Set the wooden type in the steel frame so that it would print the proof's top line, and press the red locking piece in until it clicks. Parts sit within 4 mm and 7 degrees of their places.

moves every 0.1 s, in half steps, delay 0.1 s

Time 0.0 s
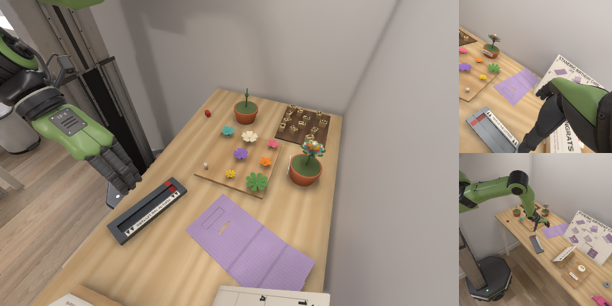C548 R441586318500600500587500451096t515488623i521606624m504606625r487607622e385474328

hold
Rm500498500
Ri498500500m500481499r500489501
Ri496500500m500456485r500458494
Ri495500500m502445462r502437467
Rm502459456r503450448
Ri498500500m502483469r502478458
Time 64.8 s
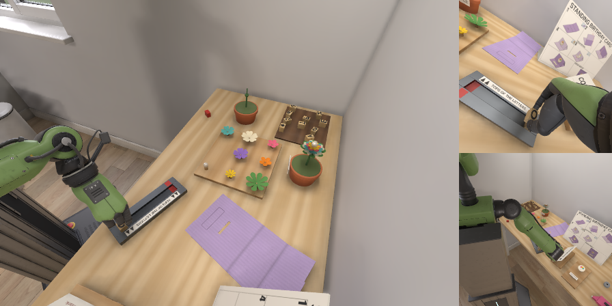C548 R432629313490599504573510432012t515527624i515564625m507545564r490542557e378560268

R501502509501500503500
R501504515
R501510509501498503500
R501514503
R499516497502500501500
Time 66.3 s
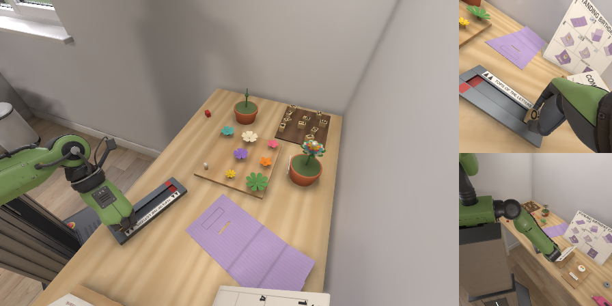C548 R432635314488599505573513433013t515526624i515563625m507545564r490542557e376563271

R498506499499500502500
R496506499
R496506499
R498504499
hold
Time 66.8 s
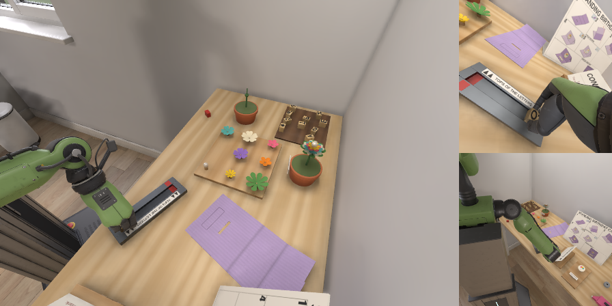C548 R432636314487599505573513433013t515526624i515563625m507545564r490542557e376564271

hold
Rt500504499i501497499
Rt500501500i500501500
Rt500499500i500502500
Rt500497500i499503500
Rt500496500i499505500
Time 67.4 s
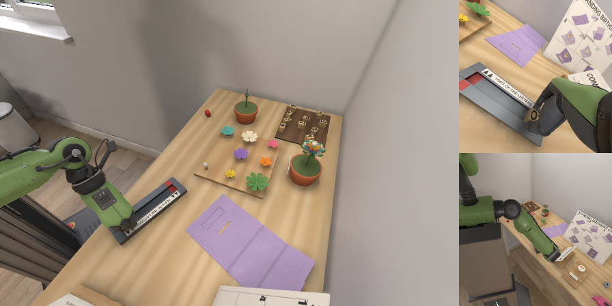C548 R432636314487599505573513433015t515525624i515564625m507545564r490542557e376564271

hold
Rt500499500i500505501
Rt500502500i500505501
Ri500505501
hold
Ri499505501
Ri499506501
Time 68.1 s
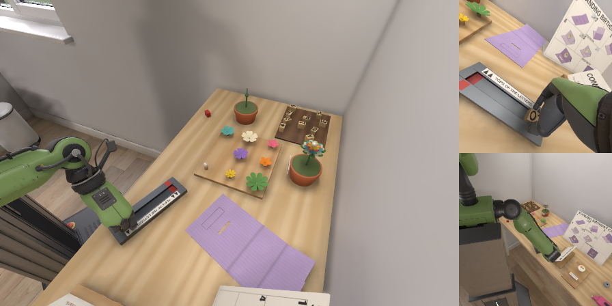C548 R432636314487599505573513433017t515523624i515566625m507545564r490542557e376564271

hold
R501498498
R501486498i500506501e499484502
R500470500i500503501e499468502
R499464502i501500500m500499503r500499502e499462504
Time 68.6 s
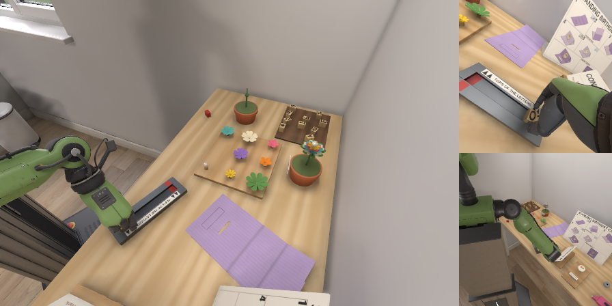C548 R432635313487599505573513433020t515524624i515572626m507545564r490542557e376562271

R499470502t500499500i500498499m500499506r500499505e499470502
R500486500i500498499m500500506r500498506e499482502
Rm499500506r500499505
Rm499500504r500499504
hold
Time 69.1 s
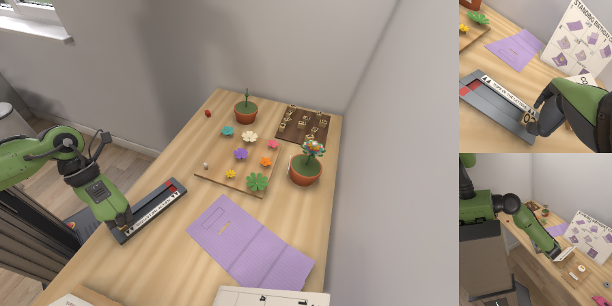C548 R432629313487599505573513433019t515523624i515571625m506544572r490540564e376556271

Rm500500502
hold
B506500507
B517500518
Rr500500501 B530501531
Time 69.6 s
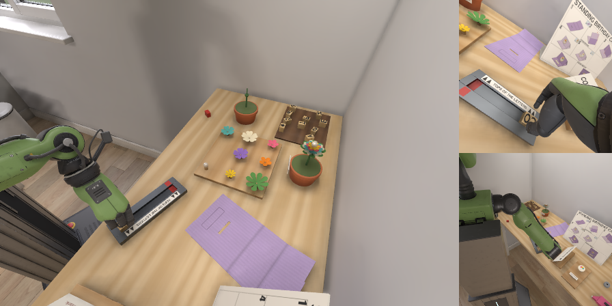C548 R433629316487599505574513434019t515523624i515571625m506543574r490540565e380556274

B541501542
R507502509 B549502550
R502500507 B557503559
B562504564
B564504566
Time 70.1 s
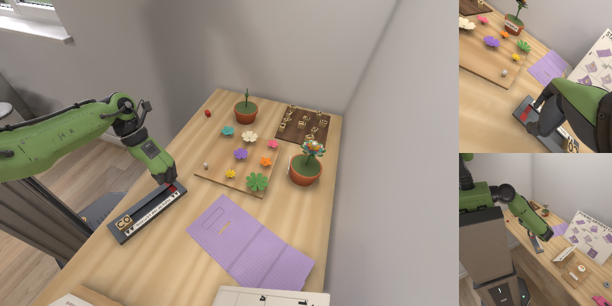C548 R456629354486599503585513449019t515523624i515571625m506543574r490540566e414557306

R501500503500500500500 B564504566
R499500502 B562504564
B558503559
B550503552
B541502543
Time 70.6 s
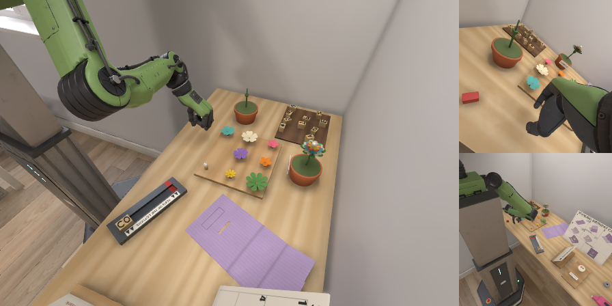C548 R475629410486599499595514471019t515523624i515571625m506543574r490540566e444557351

R498498495 B531501532
B520501519
hold
R498498493
hold
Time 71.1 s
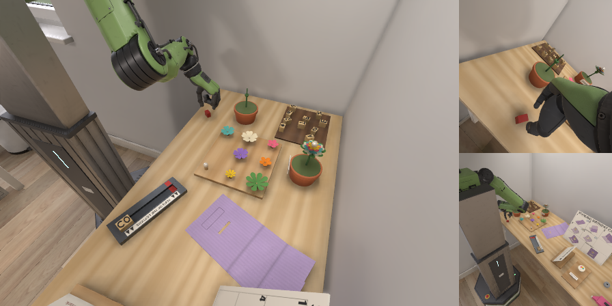C548 R479629430486599498597513479019t515523624i515571625m506543574r490540566e451556365

hold
hold
hold
hold
hold
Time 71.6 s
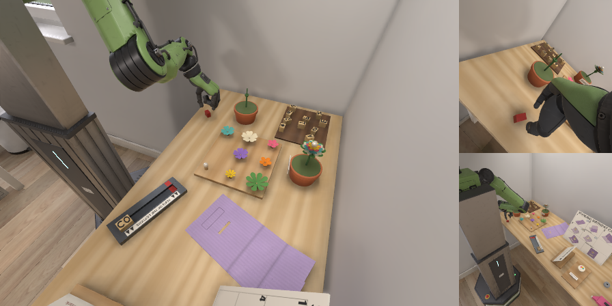C548 R478629429486599498597513479019t515523624i515571625m506543574r490540566e451556364

hold
hold
R510492514503494497500
R522484527506486496500
R533476539509480493500
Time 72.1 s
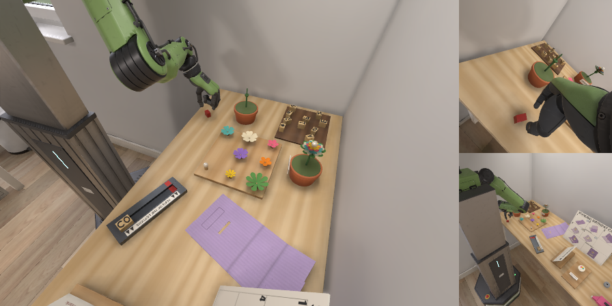C548 R480628431487599499598512482019t515523624i515571625m506543574r490540566e453555365

R538470547510476491500
R539464556512472489500
R540460561513470488500
R538458556511470487500
R538460549509470486500
